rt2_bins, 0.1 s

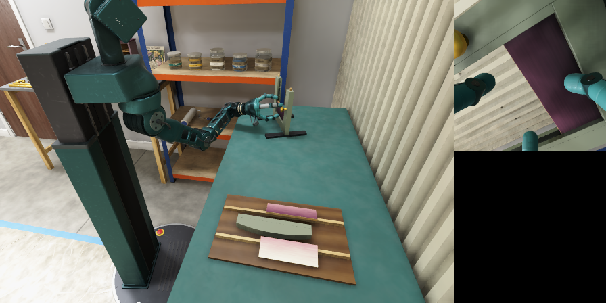R 570 426 116, 99 13 -1, -12 86 -49, 82, tips 0 -50 153, 42 24 152, -43 25 153. Base. Camera 380 -716 637, -5 82 -57, 100 3 -4

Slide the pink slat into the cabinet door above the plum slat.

0 124 128 128 128 128 128 115 128 128 128 128 128 128 128 128 128 128 128 128
